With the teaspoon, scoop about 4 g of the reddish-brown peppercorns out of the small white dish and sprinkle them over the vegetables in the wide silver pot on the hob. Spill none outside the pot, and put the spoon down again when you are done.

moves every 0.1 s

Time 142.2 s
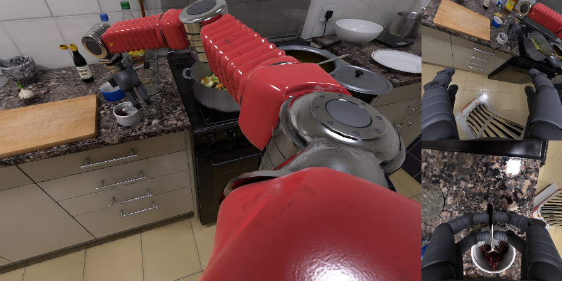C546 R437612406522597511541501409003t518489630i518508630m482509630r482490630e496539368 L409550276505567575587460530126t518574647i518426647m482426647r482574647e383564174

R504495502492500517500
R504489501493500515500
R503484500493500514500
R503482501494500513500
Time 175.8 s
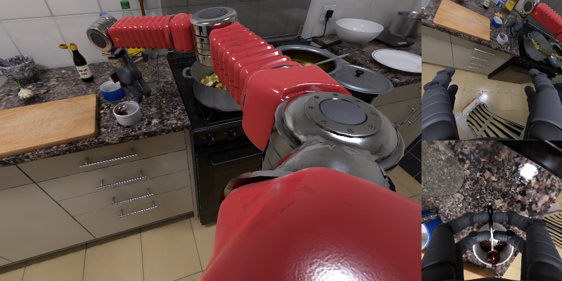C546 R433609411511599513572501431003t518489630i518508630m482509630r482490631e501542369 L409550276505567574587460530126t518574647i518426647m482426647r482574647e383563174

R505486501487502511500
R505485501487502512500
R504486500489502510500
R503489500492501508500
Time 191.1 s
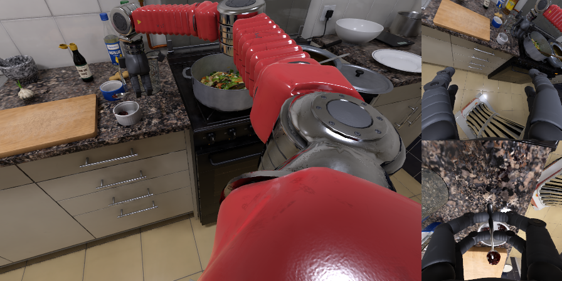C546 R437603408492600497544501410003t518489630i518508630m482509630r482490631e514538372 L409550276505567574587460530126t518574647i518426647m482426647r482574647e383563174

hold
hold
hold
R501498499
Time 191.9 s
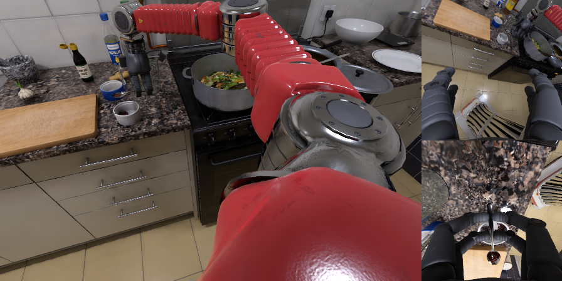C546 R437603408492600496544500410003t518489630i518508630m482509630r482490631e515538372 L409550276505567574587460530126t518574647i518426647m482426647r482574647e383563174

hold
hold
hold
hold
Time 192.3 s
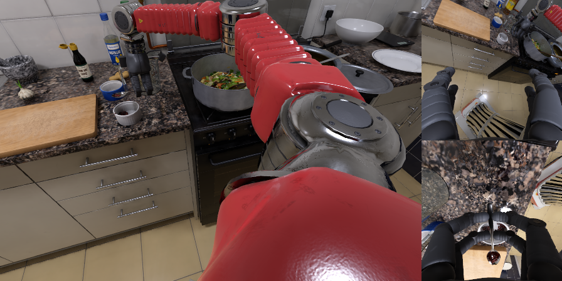C546 R437603408492600496544500410003t518489630i518508630m482509630r482490631e515538372 L409550276505567574587460530126t518574647i518426647m482426647r482574647e383563174

hold
hold
hold
hold
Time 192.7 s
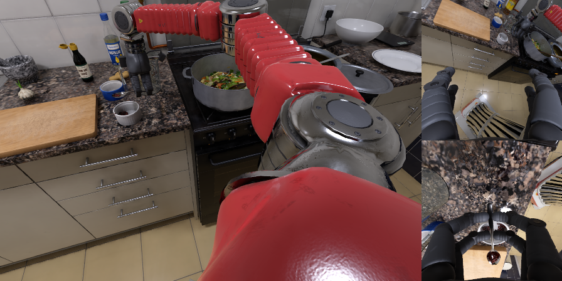C546 R437603408492600496544500410003t518489630i518508630m482509630r482490631e515538372 L409550276505567574587460530126t518574647i518426647m482426647r482574647e383563174

hold
hold
hold
hold
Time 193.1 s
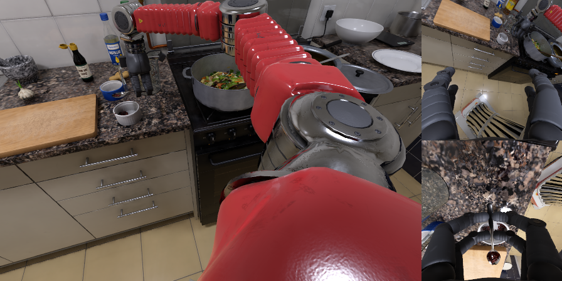C546 R437603408492600496544500410003t518489630i518508630m482509630r482490631e515538372 L409550276505567574587460530126t518574647i518426647m482426647r482574647e383563174

hold
hold
hold
hold
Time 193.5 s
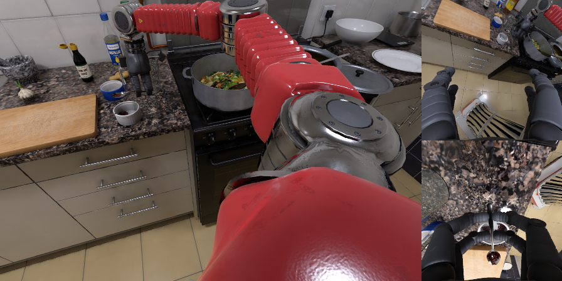C546 R437603408492600496544500410003t518489630i518508630m482509630r482490631e515538372 L409550276505567574587460530126t518574647i518426647m482426647r482574647e383563174

hold
hold
hold
hold
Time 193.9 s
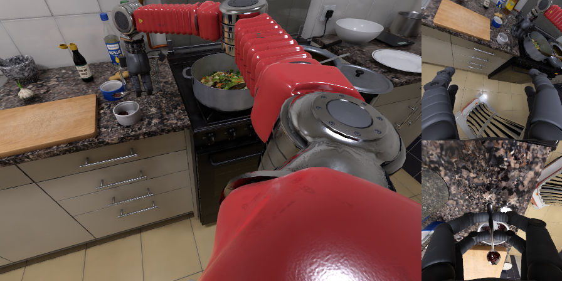C546 R437603408492600496544500410003t518489630i518508630m482509630r482490631e515538372 L409550276505567574587460530126t518574647i518426647m482426647r482574647e383563174

hold
hold
hold
hold
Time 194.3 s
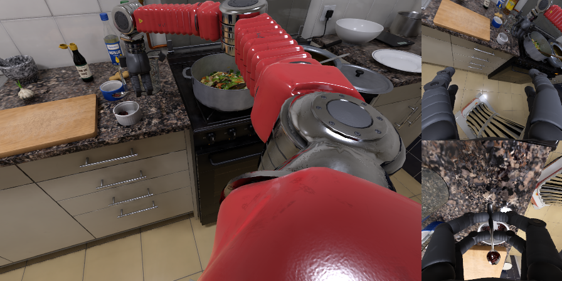C546 R437603408492600496544500410003t518489630i518508630m482509630r482490631e515538372 L409550276505567574587460530126t518574647i518426647m482426647r482574647e383563174

hold
hold
hold
hold
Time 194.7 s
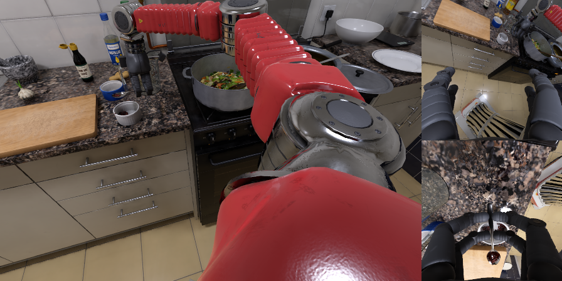C546 R437603408492600496544500410003t518489630i518508630m482509630r482490631e515538372 L409550276505567574587460530126t518574647i518426647m482426647r482574647e383563174

hold
hold
hold
hold
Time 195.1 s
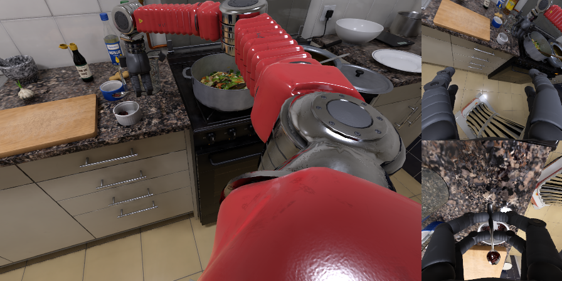C546 R437603408492600496544500410003t518489630i518508630m482509630r482490631e515538372 L409550276505567574587460530126t518574647i518426647m482426647r482574647e383563174

hold
hold
R503496501
R507493502499501501500
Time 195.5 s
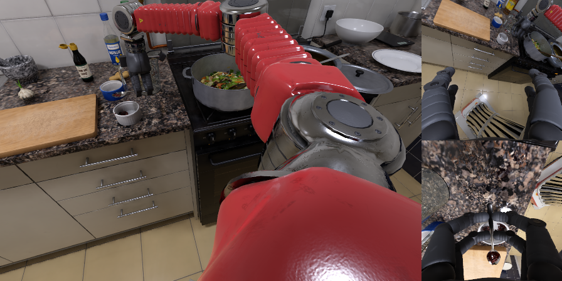C546 R438602408491600496544500410003t518489630i518508630m482509630r482490631e516538372 L409550276505567574587460530126t518574647i518426647m482426647r482574647e383563174

R513488504498501502500
R518484506498501503500
R524480509498502504500
R530478512498503503500
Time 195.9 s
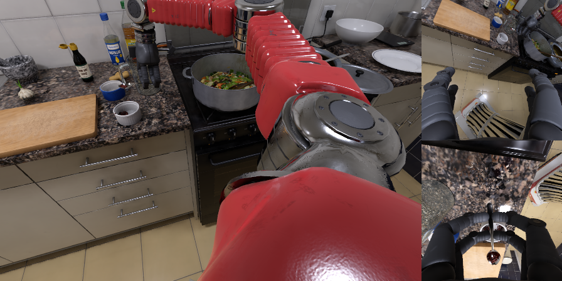C546 R444597411488599494543500410003t518489630i518508630m482509630r482490631e523537373 L409550276505567574587460530126t518574647i518426647m482426647r482574647e383563174

R536479514498503502500
R539481516499502501500
R543484518500502499500
R547486520501502498500
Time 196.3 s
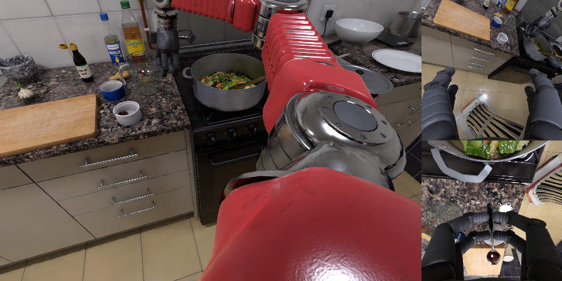C546 R462589418486599493539499408003t518489630i518508630m482509630r482490631e534536372 L409550276505567574587460530126t518574647i518426647m482426647r482574647e383563174

R547488520501502497500
R548490520501502496500
R548493521502502495500
R549495521502501495500e517498496
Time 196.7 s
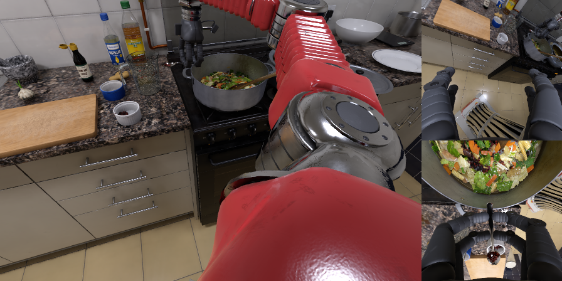C546 R482586427491600496536499407003t518489630i518508630m482509630r482490631e543536371 L409550276505567574587460530126t518574647i518426647m482426647r482574647e383563174

R547496521503501494500
R546496520504501492500
R544495520505501490500
R540493518507500488500
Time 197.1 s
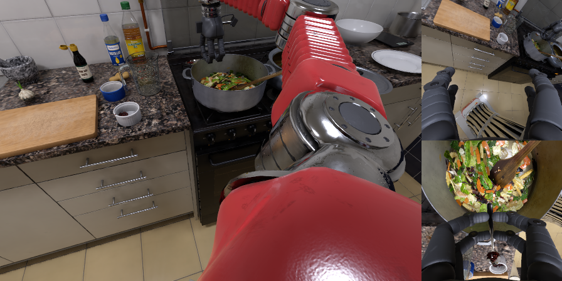C546 R500585436503600501535500406003t518489630i518508630m482509630r482490631e547537370 L409550276505567574587460530126t518574647i518426647m482426647r482574647e383564173

R536492516509500486500
R534492515510500485500
R529492513510500484500
R525492511510499483500
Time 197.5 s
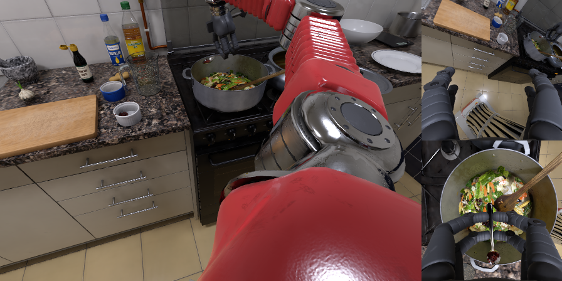C546 R514582442524596515536505407003t518489630i518508630m482509630r482490631e550537369 L409550276505567574587460530126t518574647i518426647m482426647r482574647e383564173

R517491507510499483500
R511491503510499483500
R505491500510498482500
R501492499509498482500
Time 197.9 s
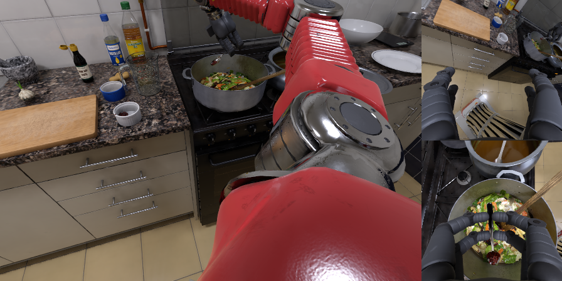C546 R519579444546584529540509409003t518489630i518508630m482509630r482490631e550537369 L409550276505567574587460530126t518574647i518426647m482426647r482574647e383564173

R499493497509498482500
R498493497509498482500
R497494496509498482500
R497494496509499483500
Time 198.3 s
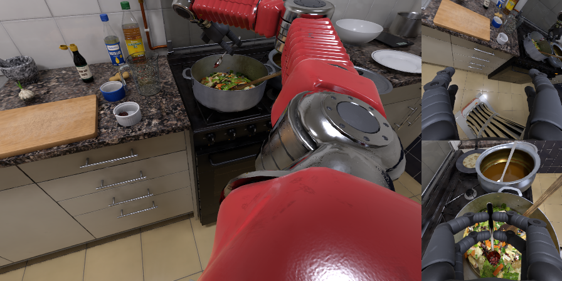C546 R518576443564565540545510411003t518489630i518508630m482509630r482490631e547538370 L409550276505567574587460530126t518574647i518426647m482426647r482574647e383564173

R496496495509498483500
R496497495508498483500e489499502 Le500501500
R496498495508498484500
R496497496507498486500
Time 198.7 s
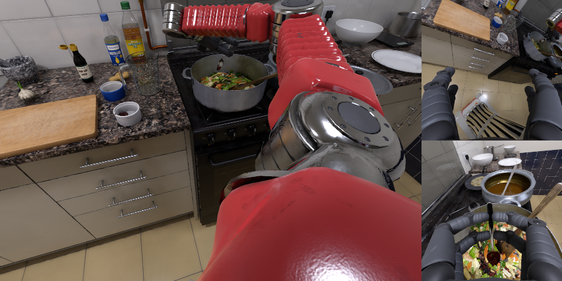C546 R517574442576544548550509414003t518489630i518508630m482509630r482490631e542538371 L409550276505567574587460530126t518574647i518426647m482426647r482574647e383564174

R498498497506499489500e493497501 Le500499500
R500499498504499493500
R501498498502499496500
Re499497499
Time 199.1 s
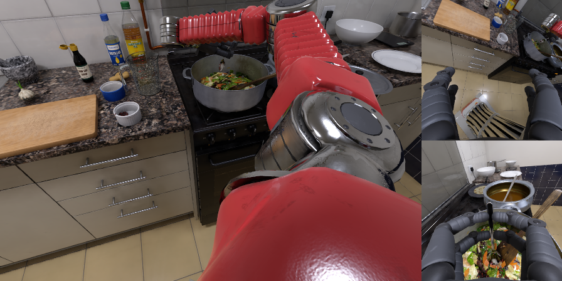C546 R516574441579534551552509415003t518489630i518508630m482509630r482490631e540537371 L409550276505567574587460530126t518574647i518426647m482426647r482574647e383563173

hold
hold
hold
hold
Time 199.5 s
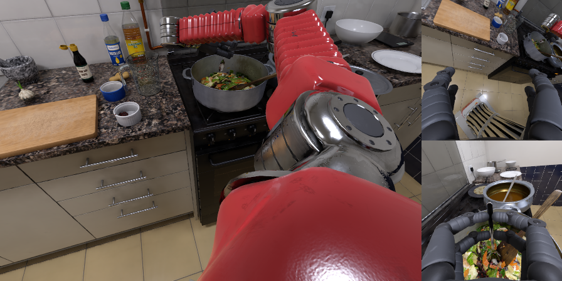C546 R517574441579534551552509415003t518489630i518508630m482509630r482490631e540536371 L409550276505567574587460530126t518574647i518426647m482426647r482574647e383564173

hold
hold
hold
hold
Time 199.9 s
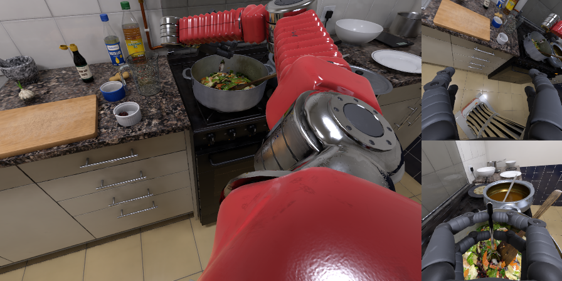C546 R517574441579534551552509415003t518489630i518508630m482509630r482490631e540536371 L409550276505567574587460530126t518574647i518426647m482426647r482574647e383564173

R500498499500501502500
R500497499499502504500
R499495498497503508500
R498494497496505511500
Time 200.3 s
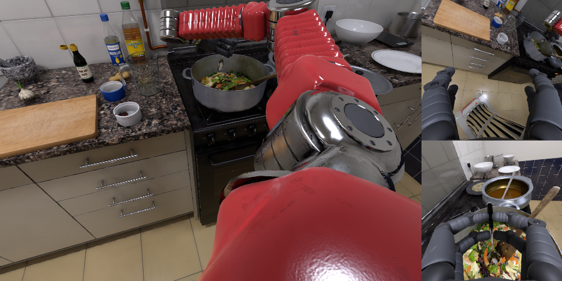C546 R516573440578541548548510413003t518489630i518508630m482509630r482490631e540536371 L409550276505567574587460530126t518574647i518426647m482426647r482574647e383564173

R497494496495507514500
R496494495494509515500e497491499
R495495494493509516500
R495495493493508517500
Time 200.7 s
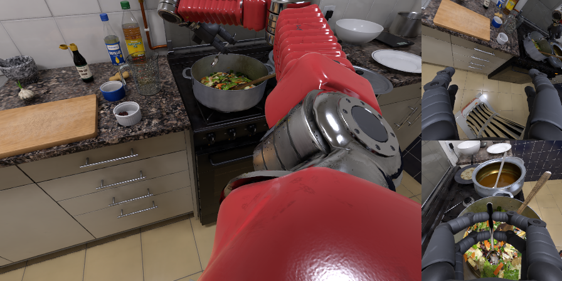C546 R514572438573558536537511408003t518489630i518508630m482509630r482490631e540533371 L409550276505567574587460530126t518574647i518426647m482426647r482574647e383563173

R494496493493509517500
R494497492493509517500
R490499490494509516500
R487501487496510516500
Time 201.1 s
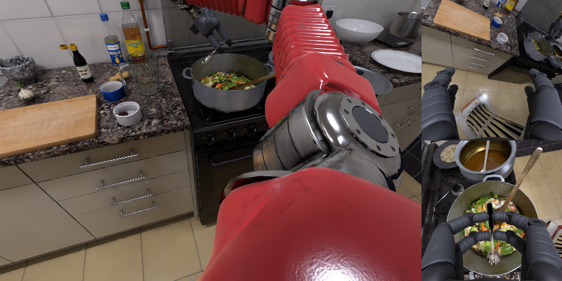C546 R510572434558579519520509402003t518489630i518508630m482509630r482490631e540532371 L409550276505567574587460530126t518574647i518426647m482426647r482574647e383563173

R483503484497512515500
R479506482497513514500
R475508480498514514500
R472510478499514514500
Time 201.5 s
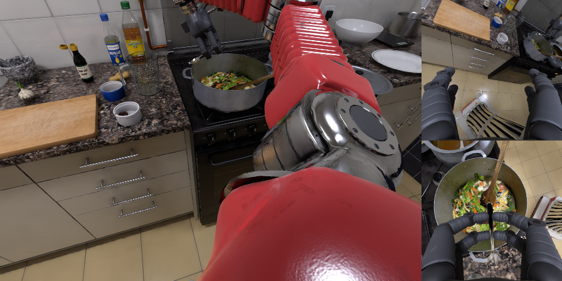C546 R500576426543590507500508400003t518489630i518508630m482509630r482490631e539532371 L409550276505567574587460530126t518574647i518426647m482426647r482574647e383563173

R470510477499514514500
R469510476499514514500e502499499
R469510477499514514500
R467511477499515514500
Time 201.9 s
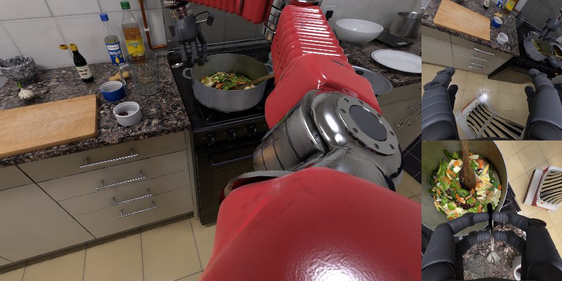C546 R486581416526597500479505402003t518489630i518508630m482509630r482490631e539532371 L409550276505567574587460530126t518574647i518426647m482426647r482574647e383563173

R469516478499516513500
R469520478500516512500
R471527479502517510500
R472532481503518508500
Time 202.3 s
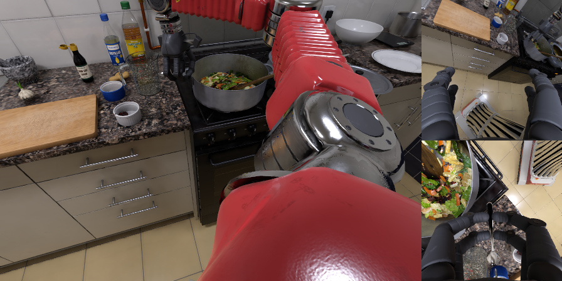C546 R473591407510599497456502410003t518489630i518508630m482509630r482490631e540534371 L409550276505567574587460530126t518574647i518426647m482426647r482574647e383563173

R473536483503519506500
R473537484502519505500
R474538484502518505500
R478536487503516505500
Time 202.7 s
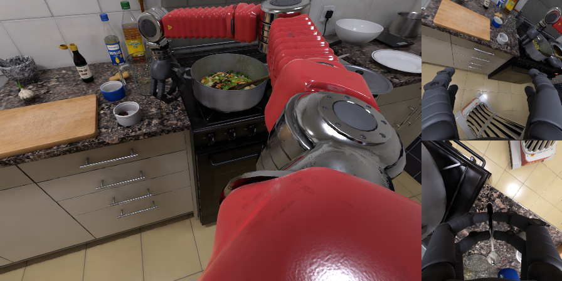C546 R462607401503600499434501425003t518489630i518508630m482509630r482490631e537538372 L409550276505567574587460530126t518574647i518426647m482426647r482574647e383563173

R483534490502513504500
R488531493501510502500e490505501
R493527496501507501500e491503501
R497523498501505501500m500495497r500504498
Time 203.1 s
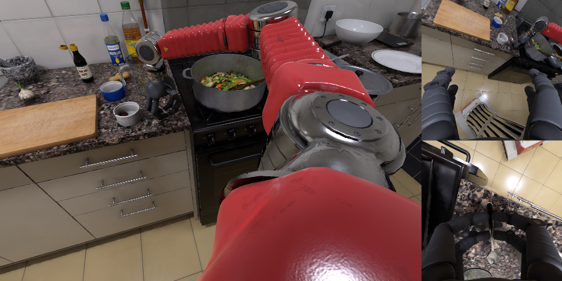C546 R457620399501600500425501434003t518489630i518508630m482509630r482490631e532540372 L409550276505567574587460530126t518574647i518426647m482426647r482574647e383563173

R500517499
R501512500
R501507500500500500500
R501504500
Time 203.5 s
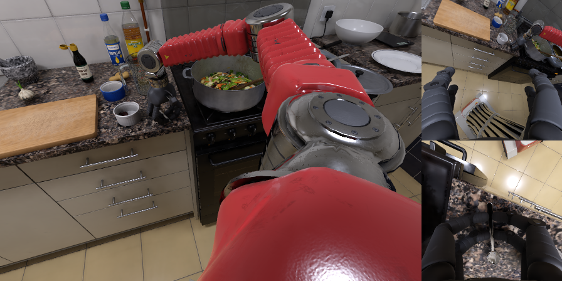C546 R457625399500600500424501435003t518489630i518508630m482509630r482490631e531542373 L409550276505567574587460530126t518574647i518426647m482426647r482574647e383563173

hold
hold
hold
hold
